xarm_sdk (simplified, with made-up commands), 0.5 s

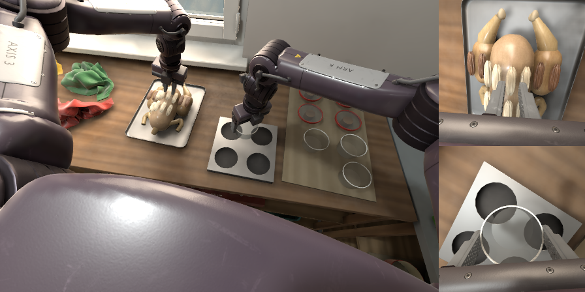R 506 63 105, 9 9 -99, 70 -72 0, 86. L 554 387 116, -3 26 -97, 11 -96 -26, 20. Base. Camera 118 24 662, 44 16 -89, 34 -94 0
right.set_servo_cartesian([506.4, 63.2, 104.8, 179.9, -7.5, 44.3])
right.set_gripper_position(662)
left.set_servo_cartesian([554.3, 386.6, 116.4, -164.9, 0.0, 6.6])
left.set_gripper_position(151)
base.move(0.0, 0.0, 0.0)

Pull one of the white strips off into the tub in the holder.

right.set_servo_cartesian([516.2, 113.4, 85.7, 180.0, -8.0, 51.9])
right.set_gripper_position(618)
left.set_servo_cartesian([554.1, 386.3, 116.5, -164.9, -0.1, 6.6])
base.move(0.0, 0.1, 0.0)
